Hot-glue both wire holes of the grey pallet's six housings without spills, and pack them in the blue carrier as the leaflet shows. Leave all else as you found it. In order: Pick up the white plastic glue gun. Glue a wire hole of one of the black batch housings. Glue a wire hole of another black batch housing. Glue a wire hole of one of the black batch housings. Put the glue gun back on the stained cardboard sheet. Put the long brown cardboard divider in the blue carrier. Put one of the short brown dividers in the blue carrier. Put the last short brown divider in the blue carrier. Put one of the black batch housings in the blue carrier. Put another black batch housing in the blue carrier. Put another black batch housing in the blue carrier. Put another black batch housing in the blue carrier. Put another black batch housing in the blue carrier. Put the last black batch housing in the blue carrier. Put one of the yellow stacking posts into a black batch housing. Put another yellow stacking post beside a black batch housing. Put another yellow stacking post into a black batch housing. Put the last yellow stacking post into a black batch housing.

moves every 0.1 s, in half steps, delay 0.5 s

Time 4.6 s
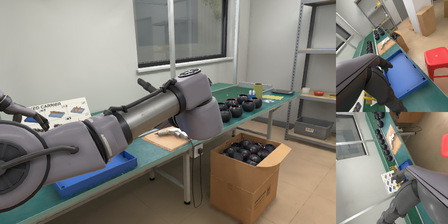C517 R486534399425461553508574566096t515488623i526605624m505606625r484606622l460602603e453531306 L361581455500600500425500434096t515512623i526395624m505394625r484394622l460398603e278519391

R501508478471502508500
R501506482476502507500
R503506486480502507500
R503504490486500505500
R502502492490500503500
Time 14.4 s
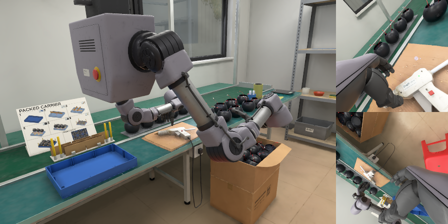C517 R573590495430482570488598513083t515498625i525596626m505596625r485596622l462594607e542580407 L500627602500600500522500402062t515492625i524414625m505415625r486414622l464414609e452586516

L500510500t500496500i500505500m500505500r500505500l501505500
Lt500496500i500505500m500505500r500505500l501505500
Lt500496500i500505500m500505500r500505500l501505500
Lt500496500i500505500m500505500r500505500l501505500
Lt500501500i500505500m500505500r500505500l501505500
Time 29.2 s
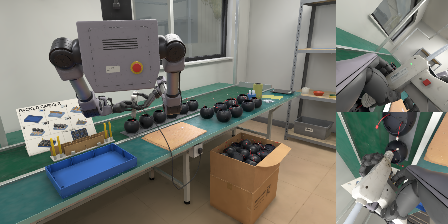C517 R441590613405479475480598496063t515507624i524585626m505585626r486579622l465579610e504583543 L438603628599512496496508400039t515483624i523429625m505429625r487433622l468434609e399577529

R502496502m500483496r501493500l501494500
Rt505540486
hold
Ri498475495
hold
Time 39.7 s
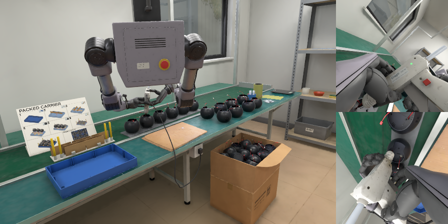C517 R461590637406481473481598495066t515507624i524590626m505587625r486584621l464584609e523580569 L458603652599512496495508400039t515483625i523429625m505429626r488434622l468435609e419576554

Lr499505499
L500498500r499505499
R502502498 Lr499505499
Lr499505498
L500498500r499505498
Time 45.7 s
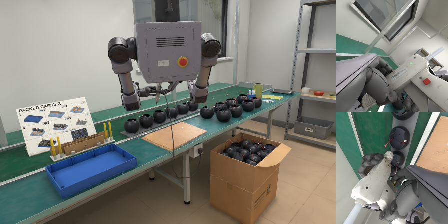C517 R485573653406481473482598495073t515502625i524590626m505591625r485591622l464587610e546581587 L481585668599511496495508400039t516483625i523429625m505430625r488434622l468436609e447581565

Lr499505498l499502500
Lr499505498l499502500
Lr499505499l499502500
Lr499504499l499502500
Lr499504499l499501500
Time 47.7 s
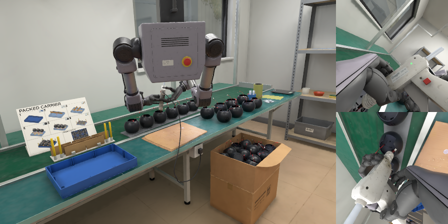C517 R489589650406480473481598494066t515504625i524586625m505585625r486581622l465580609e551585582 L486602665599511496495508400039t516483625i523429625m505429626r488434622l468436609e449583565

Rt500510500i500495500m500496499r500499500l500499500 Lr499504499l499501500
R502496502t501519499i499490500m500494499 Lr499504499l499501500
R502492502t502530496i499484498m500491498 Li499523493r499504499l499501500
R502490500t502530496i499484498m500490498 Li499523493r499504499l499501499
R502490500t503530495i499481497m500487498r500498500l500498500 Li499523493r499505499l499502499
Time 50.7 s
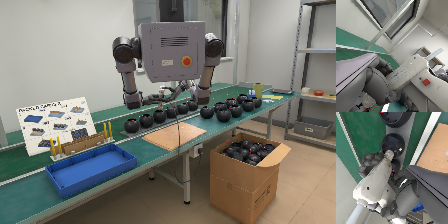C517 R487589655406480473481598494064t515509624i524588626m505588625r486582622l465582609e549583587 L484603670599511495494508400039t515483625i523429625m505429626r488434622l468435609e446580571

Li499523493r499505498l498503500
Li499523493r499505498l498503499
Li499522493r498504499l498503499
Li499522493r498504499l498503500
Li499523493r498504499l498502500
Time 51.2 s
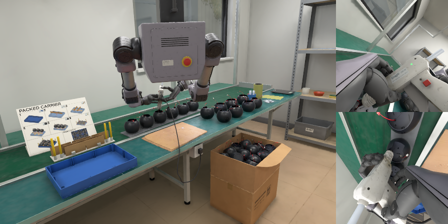C517 R485590661406480473481598494063t515509624i524587625m505587625r486582622l465582609e547579592 L482603676599511495494508400039t514483624i523429625m505429626r487433622l468435609e443574578

L500498500i499523493r498505499l498502500
R498500496 L498498496t507458485i499523493r498505499l498503500
R497500492 L498498494i499523492m500512496r498505499l498503500
L498498494i499523492r499505498l498503499
Li499523493r499505498l498503499
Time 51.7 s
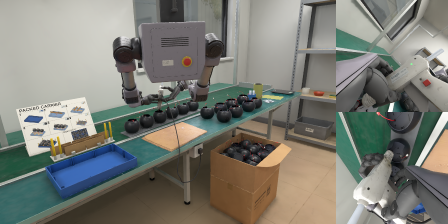C517 R485590661406481473481598494063t515509624i524587625m505587625r486582622l465582609e547580592 L482603676599511495495508400039t514483624i523429625m505429626r487433622l468435609e443574578

Li499522493r498505499l498503500
L500498502i499522493r498504499l498501500
R500500500 Lt508458485i499523493r498504499l498502500
Li499523493r498505499l498503500
R500500502 L500498504i499523493r498505499l498502500
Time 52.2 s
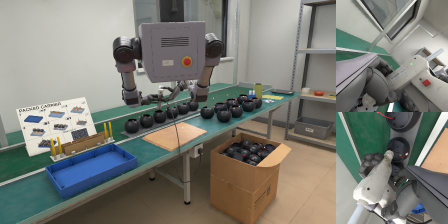C517 R485590659406481473481598494063t515509624i524587625m505587625r486582622l465582609e547580591 L481603675599511495495508400039t514483625i523429625m505429626r487433622l468435609e443575577

Li499523493r498505499l498503500
Li499523493r498505498l498503499
Li499523493r498505498l498503499
Rt502508500 Li499523493r498505499l498502500
Lt507457485i499522493r498504499l498501500
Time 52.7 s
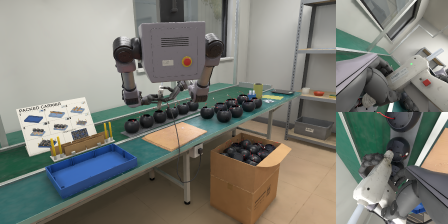C517 R485590659406481473481598494064t515509624i524587625m505587625r486582622l465582609e547580591 L481603675599511495494508400039t515483625i523429625m505429626r487433622l468435609e443575577

R500498502t502513499i500495500m500496499 Li499523493r498504499l498502500
R500494500t502523497i499490500m500493499 Li499523493r498505499l498502500
R502492500t503532495i499485500m500491499 Li499523493r498505499l498502500
R502492500t502529495m500490499 Li499523493r498505498l498502500
R502492500t502529493i499483498m500487498r500497500l501497500 Li499523493r498505498l498503499
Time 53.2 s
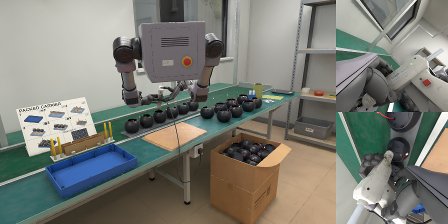C517 R485590660406481473481598494064t515509624i524587625m505587625r486582622l465582609e547580591 L481603675599511495495509401039t515483625i523429625m505429626r487433622l468435609e443575577

R502494502t503528494i499482498m500486498r501494500l501494500 Lt508458485i499523493r498505498l498503499
Rt503527493i499482497m500486497r501494500l501494500 Li499523493r498504499l498502500
R500498500 Li499523493r498504499l497501500
Li499523493r498504499l497501500
Li499523493r498504499l498502500
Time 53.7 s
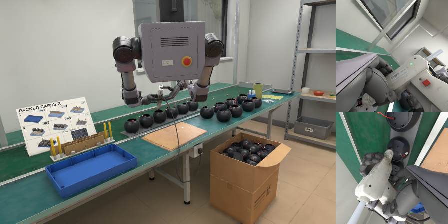C517 R485588660406481473482598494052t515517624i524583626m505584625r486582622l465582609e547580591 L481603675599511496495508401039t514483625i523429626m505429626r487433622l468435609e443575577

Li499523493r498504499l498502500
Rt501524494i499486498m500489498 Li499523493r498504499l498502500
R498504502t500510499i500494500m500495500 Li499523493r498504499l498502500
R498508502t500499500i500500501m500501500 Li499523493r498504499l498502500
R498506500i500501500r500501500l500501500 Li499523493r498504499l498502500
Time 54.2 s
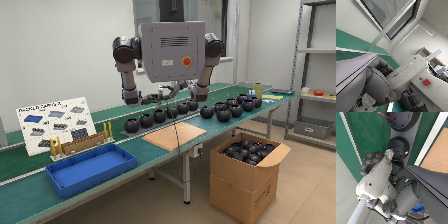C517 R485588660406480473481598494048t516518624i524581625m505581625r487575622l466575609e547580591 L481603675599511495495508401039t515483625i523429626m505429626r487433622l468435609e443575577

Rt500502500r500502500l500502500 Li499523493r498504499l498502500
R500500500t500504500i500499500m500499500 Li499523493r498504499l498502500
Rt500503500i500499500m500500499r500503500l499503500 Li499523493r498504499l498502500
Rt500499500i500503500m500503500r499507500l499507500 Li499523493r498504499l498502500
Rt499493500i501506500m500507500r499512500l498511500 L500498502i499523493r498504499l498502500
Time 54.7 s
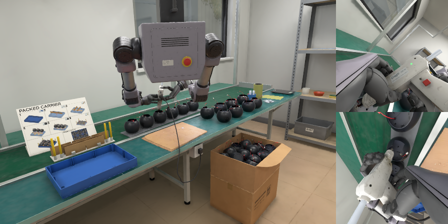C517 R485588660406480473481598494050t516516624i524582626m505582626r487575622l466575609e547580591 L481603675599511496495508400039t515483625i523429626m505429626r487433622l468435609e443575577

R502494504t499490500i501507500m500508500r499511500l498509499 L504492506i499523493r498504499l498502499
R505488508t499492499i501505499 L507482508i499523492r498504499l498502499
R511472509t500498500i500501500m500501500l500502499 L511464509i499523492r498504499l498502500
R512454501t500501500i500498500m500497500 L512450501i499523492r498504499l497501500
R505434482i500496500m500496500l499504499 L505432482i499523493r498504499l497501500
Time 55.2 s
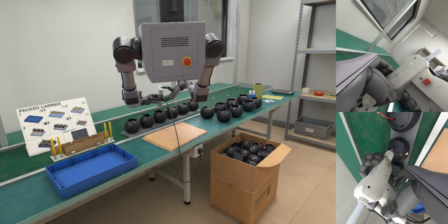C517 R485589660406481473481598494063t516510625i524588626m505588625r486580622l465580609e547580591 L481603675599511495495508400039t516483625i523429626m505429626r487433622l468435609e443575577

R498428470m500497500 L498426470i499523493r498504499l497502500
R495456478i500498500m500498500 L497454478498502500500i499523493r498504499l497501500
Li499523492r498504499l497501500
Li499523492r498504499l497502500
Li499523492r498504499l497502500
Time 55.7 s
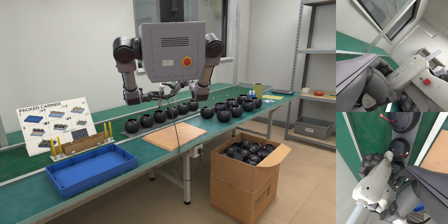C517 R487583661406481473482598494077t515502624i525594625m505594625r485590622l464587610e549579593 L483596676599511496495508400039t516483625i523429625m505429625r487434622l468435609e446577575

L498500500i499523493r498504499l497502500
Li499523493r498504499l497502500
Li499523493r498504499l497502500 B503494500
Li499523492r498504499l497502500 B510482500
Li499523492r498504499l497502500 B518469500
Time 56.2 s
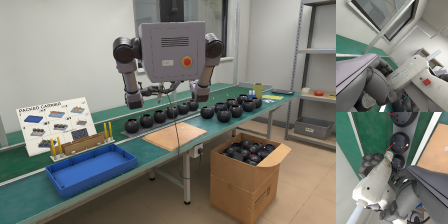C517 R487573657406481473482598494073t515503625i524591625m505591625r485590622l463590609e548580591 L483586672599511495494508401039t516483625i523429625m505429625r487434622l468435609e449580570

Li499523493r498504499l497502500 B524460500
Li499523493r498504499l498502500 B527454500
Li499523493r498504499l498502500 B526455500
Li499523492r498504499l498502500 B522462500
Li499523492r498504499l498502500 B515474500
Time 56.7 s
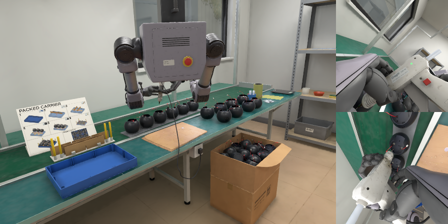C517 R487573657406480473481598494073t515503625i524590625m505591625r485590622l463590609e551580594 L484586672599512495494508400039t516483625i523429625m505429625r488434622l468435609e451580572

Li499523492r498504499l498502500 B506488501
Li499523493r498504499l498502500
Li499523493r498504499l498502500
Lt506458485i499523493r498504499l497502500
Li499523492r498504499l497502500
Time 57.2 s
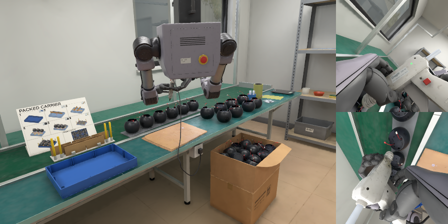C517 R508573676406481473482598494073t515503625i524590625m505591625r485590622l463590609e571580611 L505586691599511495494508401039t516483625i523429626m505429625r488434622l468436609e471580590

Li499523492r498504499l497501500
Li499523492r498504499l497501500
Li499523493r498504499l497502499
Li499523493r498504499l498502499
Li499523493r498504499l497502500
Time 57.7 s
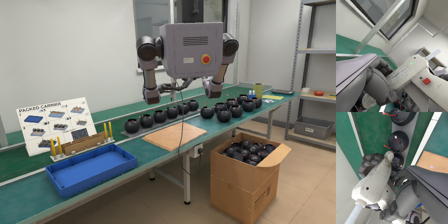C517 R511573678406480473481598494073t515503625i524590625m505591625r485590622l463590609e573580613 L508586694599511495494508400039t516483625i523429625m505429625r488434622l468436609e473580592

R500502500i500498500m500499500l500499500 L500500500i499523492r498504499l497501500
R492518496t500504500i500495500m500495500r500496500l501496501 L492518498t505458485i499523492r498504499l497501500
R483538491500502500500i499494500l501496501 L482540493i499523492r498504499l497502500
R475552488t500504500i499494500m500495500r500496500l501494500 L475552488i499523493r498504499l497501500
R477552491t500499500i500499500m500495500r500495500 L477552491i499523493r498504499l497502500
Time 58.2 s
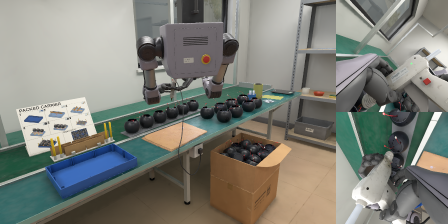C517 R511573679406481473482598494073t515503625i524590625m505591625r485590622l463590609e573580614 L508586694599511495494508401039t516483625i523429625m505429625r488434622l468436608e473580592

R484546499t499500500m500499500r500495500l501497500 L484544499i499523493r498504499l497502500
R491538509t500505500i500497500r500495500l500498500 L491536509i499523492r498504499l497502500
R495528512t500510500i500495500 L493528514i499523492r498504499l497502500
R495518512m500499500 L495518512i499523492r498504499l497502500
R496510508i500494500m500497500r500499500l500499500 L498510506i499523493r498504499l497502500
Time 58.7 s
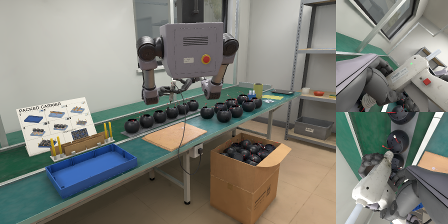C517 R508580677406480474481598494066t515505624i524586625m505586625r486587622l464585610e570582610 L505593692599511495494508400038t515483625i523429625m505429625r488434622l468435609e470581591

Rm500496500r500499500 Li499523493r498504499l497502500
L500498502t506458485i499523493r498504499l497502500
Rt501508500 Li499523492r498504499l497502500
R500500500 Li499523492r498504499l497502500
Li499523492r498504499l497502500
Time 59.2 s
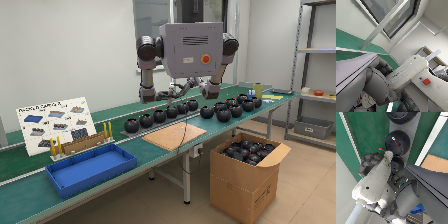C517 R506589678406480474481598494065t515506624i524586625m505586625r486580622l465580609e568581610 L502602693599511495494508400039t515483625i523429625m505429625r488434622l468435609e466578595

R502500498 L502500498i499523493m500512497r498504499l497502500
Li499523493r498504499l497502500
Li499523493r498504499l497502499
Li499523492r498504499l497503499
Li499523492r498504499l497502500
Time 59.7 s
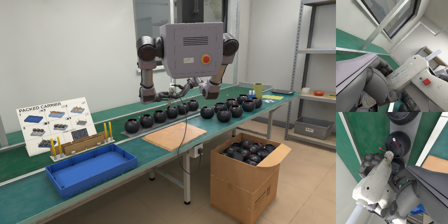C517 R505590679405481474481598494063t515507624i524585625m505585626r486580622l465580609e568581610 L502603694599511495494508400038t515483625i523429625m505429625r488434622l468435609e466577596

Rt501509500 Li499523492r498504499l497501500
R500496500t502518499i499490500m500495499 Li499523492r498504499l497501500
R500492500t502529496i499484498m500492498 Li499523492r498504499l497502500
R502490500t502530495i499483498m500491498 Li499523492r498504499l497501500
R502492500t502530494i498480497m500488498r500498500l500498500 Li499523492r498505499l497502500
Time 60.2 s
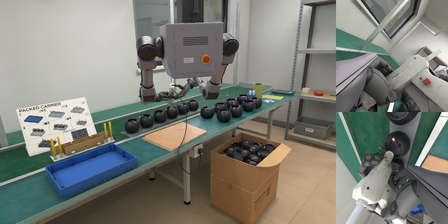C517 R506590679405481474482598494063t515507624i524585625m505585626r486580622l465580609e568581610 L502603694599511495494508400039t515483625i523429625m505429626r487434622l468435608e466577596

R502494502t503527494i498479497m500487498r500495500l501495500 Li499523492m500512496r498505499l497502500
R502496502t503527494i498479497m500487498r501493500l501493500 Lt507458485i499523492r498505499l497502500
Li499523492r498505499l497502500
R500498500 Li499523493r498505499l497502500
Li499523493r498505499l497502500
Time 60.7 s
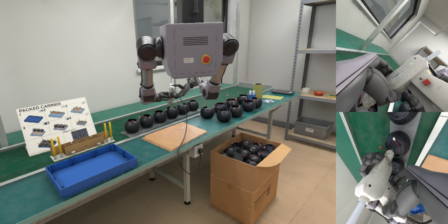C517 R506589678406481474481598494052t515515624i524581625m505582625r486580622l465580609e568581610 L502603694599511495494508400039t515483625i523429625m505429626r487433622l468435609e466577596

Li499523493r498505499l497502500
Rt501524495i499484497m500491498 Li499523493r498505498l497502500
R500504500t500510498i500493499m500496499 Li499523492r498505498l497502500
R498508500t500499500i500501500m500501500 Li499523492r498505499l497502500
Rr500501500l500501500 Lt505458485i499523493r498504499l497502500
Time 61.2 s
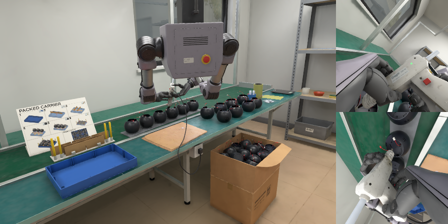C517 R506588679405481474482598494049t516516624i523579626m505579625r487572622l467573609e569581610 L502603694599511495494508400038t516483625i523429625m505429626r488434622l468435609e466577596

Rt500501500r500502500l500502500 Li499523493r498504499l497502500
R500500502t500503500i500498500m500499500r500502500 Li499523493r498505499l497502500
Rt500502500i500499500m500500499r500503500l499503500 Li499523493r498505499l497502500
R500500500t500498500i500503500m500503500r499507500l499507500 Li499523492r498505499l497502500
Rt499495500i501506500m500507500r499513500l497513500 Li499523492r498505498l497501500
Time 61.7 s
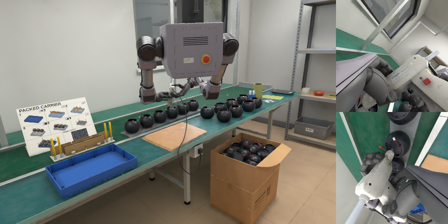C517 R506588678406480474481598494050t516514624i523580625m505579625r487572622l467573609e568581610 L502603694599511495494508400039t516483625i523429625m505429626r488434622l468436609e466577596

R500500494t498493500i501507500m500509500r499514500l498510500 L500496496i499523493r498505498l497501500
R505502490t498502500i500500499m500500499r500501499l500501500 L504494492i499523493r498504499l497501500
R521502491t500510500i500495500m500495500l501496500 L523496491i499523493r498504499l497502500
R538500496t500513500i499493500m500493500 L540498496i499523493r498504499l497502500
R548502501 L548498501i499523493r498505498l497502500
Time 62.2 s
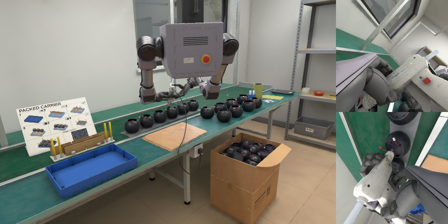C517 R506589679405481474482598494063t517508625i524587626m505586625r487577622l466577610e568581610 L502603694599511495494508400038t516483625i523429625m505430626r488434622l468436609e466577596

R546504501 L546498501i499523492r498505498l497502499
R530504504t501508500 L530500504i499523492r498505499l497502499
R514504507 L514502507i499523492r498504499l497502500
R503502508t502509500 L503500508i499523493r498504499l497501500
Li499522493r498505499l497501500
